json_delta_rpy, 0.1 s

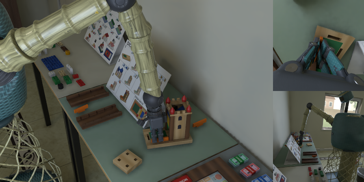R 628 -448 49, 8 -3 -100, 35 94 0, 7. Base. Camera -11 -1412 1140, 40 71 -58, 87 -50 -2

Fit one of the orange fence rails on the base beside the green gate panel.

{"arm": {"rotation": {"roll": 0.1, "pitch": 0.1, "yaw": 0.0}, "grip": 0.28}}
